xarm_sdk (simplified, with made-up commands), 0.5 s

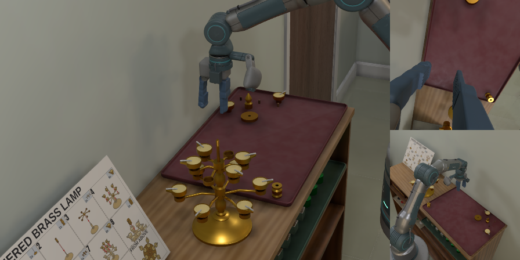R 647 -86 1028, 1 1 -100, -93 36 -1, 51. Base. Camera 515 1593 1961, 11 -85 -51, -99 -9 -6
arm.set_servo_cartesian([647.0, -86.5, 1027.7, -179.6, 1.1, -110.9])
arm.set_gripper_position(478)
base.move(0.0, 0.0, 0.0)

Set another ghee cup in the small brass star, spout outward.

arm.set_servo_cartesian([635.3, -211.7, 992.0, -179.4, 0.6, -99.0])
base.move(0.1, 0.2, 0.0)
